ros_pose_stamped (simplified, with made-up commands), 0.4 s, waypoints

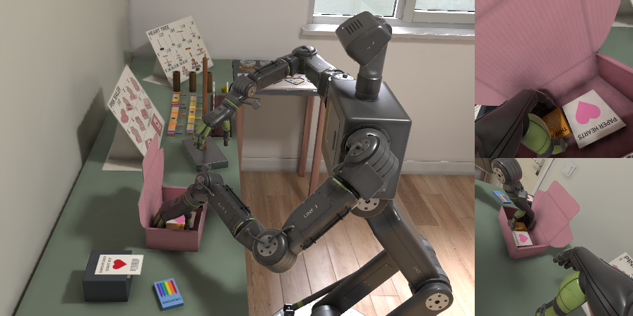R 441 -249 947, 11 8 -99, 81 58 14, 90, tips 15 -5 124, 21 99 126, 4 100 125, -13 100 122, -27 98 105. L 543 35 809, 1 -14 -99, -100 5 -1, 51, tips 16 -13 125, 21 -79 125, 4 -78 124, -13 -77 122, -28 -76 109. Base. Camera 379 1283 1755, -1 -87 -49, -100 -1 4
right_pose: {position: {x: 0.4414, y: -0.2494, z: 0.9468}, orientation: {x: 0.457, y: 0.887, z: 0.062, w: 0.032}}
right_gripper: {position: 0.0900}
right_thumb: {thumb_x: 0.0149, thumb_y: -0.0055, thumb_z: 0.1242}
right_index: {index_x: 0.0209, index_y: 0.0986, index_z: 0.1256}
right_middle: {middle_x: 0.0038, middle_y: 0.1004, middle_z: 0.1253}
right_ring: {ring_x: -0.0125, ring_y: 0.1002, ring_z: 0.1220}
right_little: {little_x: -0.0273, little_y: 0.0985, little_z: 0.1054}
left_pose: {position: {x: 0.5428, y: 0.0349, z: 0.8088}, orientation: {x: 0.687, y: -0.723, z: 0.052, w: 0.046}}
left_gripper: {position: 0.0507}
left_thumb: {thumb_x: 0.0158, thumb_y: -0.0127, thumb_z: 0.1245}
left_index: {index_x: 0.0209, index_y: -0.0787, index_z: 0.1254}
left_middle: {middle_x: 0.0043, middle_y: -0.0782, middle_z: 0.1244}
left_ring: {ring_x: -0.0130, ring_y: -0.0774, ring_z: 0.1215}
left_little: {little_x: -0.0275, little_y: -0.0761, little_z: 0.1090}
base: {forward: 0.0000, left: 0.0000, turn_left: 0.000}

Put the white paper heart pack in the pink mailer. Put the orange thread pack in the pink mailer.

right_pose: {position: {x: 0.4414, y: -0.2498, z: 0.9466}, orientation: {x: 0.455, y: 0.888, z: 0.060, w: 0.031}}
right_gripper: {position: 0.0524}
right_thumb: {thumb_x: 0.0149, thumb_y: 0.0163, thumb_z: 0.1247}
right_index: {index_x: 0.0210, index_y: 0.0794, index_z: 0.1258}
right_middle: {middle_x: 0.0038, middle_y: 0.0805, middle_z: 0.1255}
right_ring: {ring_x: -0.0124, ring_y: 0.0811, ring_z: 0.1220}
right_little: {little_x: -0.0275, little_y: 0.0792, little_z: 0.1093}
left_pose: {position: {x: 0.5434, y: 0.0350, z: 0.8023}, orientation: {x: 0.687, y: -0.723, z: 0.053, w: 0.046}}
left_gripper: {position: 0.0527}
left_thumb: {thumb_x: 0.0159, thumb_y: -0.0105, thumb_z: 0.1245}
left_index: {index_x: 0.0209, index_y: -0.0809, index_z: 0.1252}
left_middle: {middle_x: 0.0043, middle_y: -0.0803, middle_z: 0.1244}
left_ring: {ring_x: -0.0130, ring_y: -0.0795, ring_z: 0.1216}
left_little: {little_x: -0.0275, little_y: -0.0786, little_z: 0.1090}
base: {forward: 0.0000, left: -0.0001, turn_left: 0.000}
